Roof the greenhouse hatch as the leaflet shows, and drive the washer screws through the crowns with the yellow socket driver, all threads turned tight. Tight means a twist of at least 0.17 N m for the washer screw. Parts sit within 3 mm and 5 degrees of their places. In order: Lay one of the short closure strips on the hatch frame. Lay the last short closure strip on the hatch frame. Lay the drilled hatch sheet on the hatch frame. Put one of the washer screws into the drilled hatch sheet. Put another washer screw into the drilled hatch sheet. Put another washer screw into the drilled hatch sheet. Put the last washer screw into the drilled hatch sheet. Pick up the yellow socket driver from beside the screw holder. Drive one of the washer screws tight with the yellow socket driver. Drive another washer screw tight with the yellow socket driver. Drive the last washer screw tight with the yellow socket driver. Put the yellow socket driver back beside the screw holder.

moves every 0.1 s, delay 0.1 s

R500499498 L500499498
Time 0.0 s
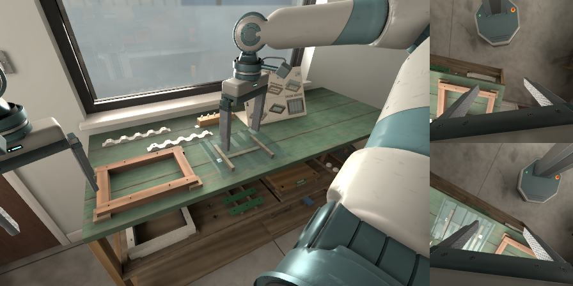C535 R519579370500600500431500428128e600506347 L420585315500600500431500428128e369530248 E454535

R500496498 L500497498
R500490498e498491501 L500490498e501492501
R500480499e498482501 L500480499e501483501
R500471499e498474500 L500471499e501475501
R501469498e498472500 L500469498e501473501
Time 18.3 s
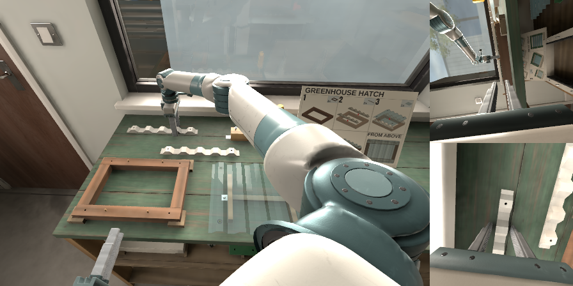C544 R453659436500600500496500400053e512573378 L427650312503500600500600500022e425651160 E455544

R501498499500500500460
R500498498500500500460
R500498498500500500490
R500498498500500500490
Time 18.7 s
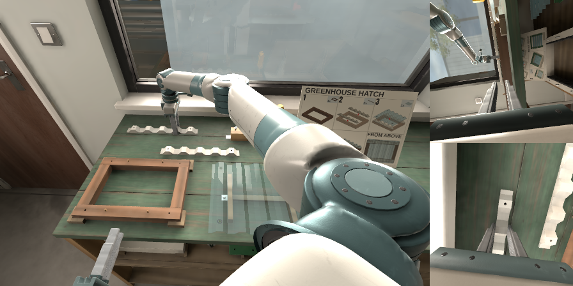C544 R453659436500600500496500400032e512573378 L427650312503500600500600500022e425651160 E455544

R501498499500500500490
hold
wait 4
R500489496
R499480492
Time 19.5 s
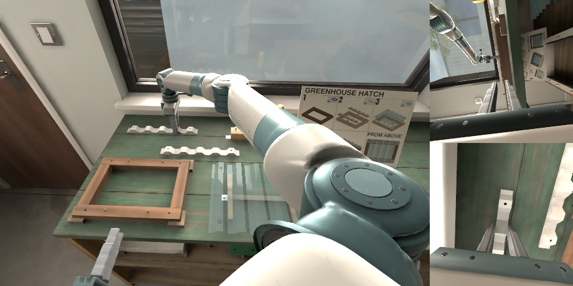C544 R453659436500600500496500400032e512573377 L427650312503500600500600500022e425651160 E455544

R496472480e519483507
R493471466e527482507
R490473451e529483507
R488476441e526487505
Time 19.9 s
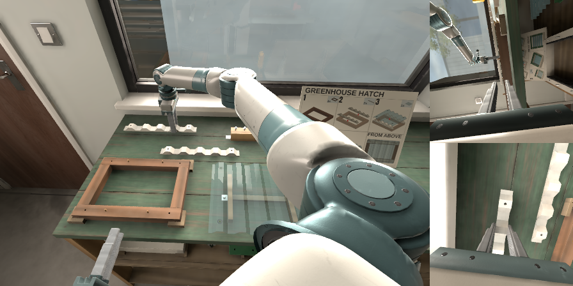C544 R451652431500600501496501400032e518568380 L427650312503500600500600500022e425651159 E455544

R487478435
R486479432
R486479432
R486478433
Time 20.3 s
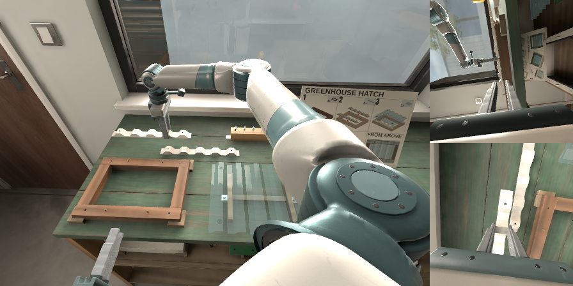C544 R447644411500600501496501400032e526564382 L427650312503500600500600500022e425651160 E455544

R486478433e497492500
R486479433499500500500e493490500
R486481434
R487483438
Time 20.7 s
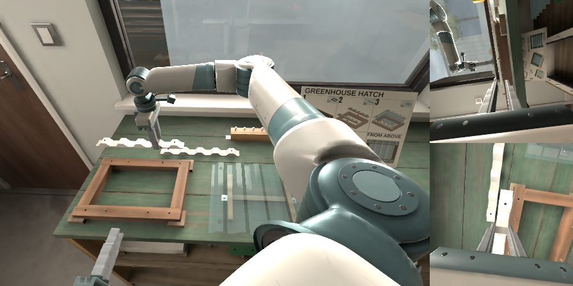C544 R442637389500600501496501400032e527562382 L427651312503500600500600500022e425651160 E455544

R489486448
R491491460
R495495476
hold
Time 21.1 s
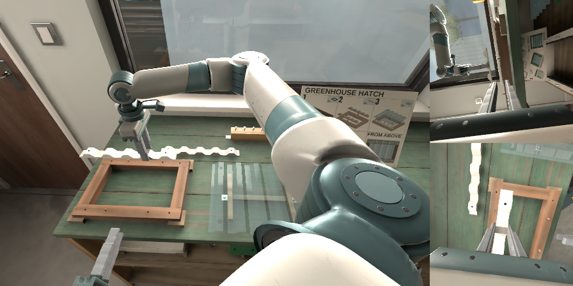C544 R438632371500600501496501400032e523560382 L427650312503500600500600500022e425651160 E455544

hold
hold
R500499499
hold
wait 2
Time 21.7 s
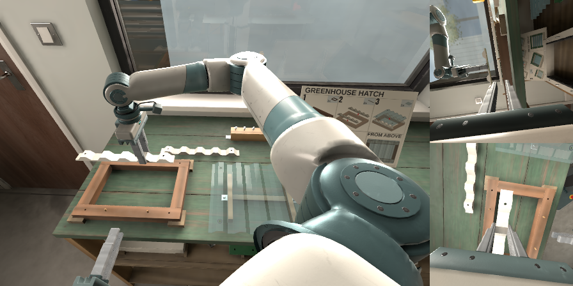C544 R438632368500600500496500400032e522560382 L427650312503500600500600500022e425651160 E455544

hold
R506503505
R511509513
R519516522
R523520528500501501500
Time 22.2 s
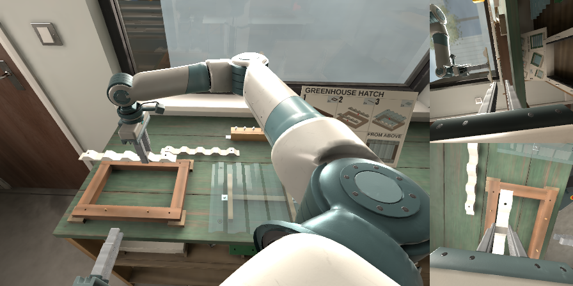C544 R440634371500600500496500400032e523560382 L427650312503500600500600500022e425651160 E455544

R522522526
R517523521
R510524512501500500500e508507500
R504523505e501508499
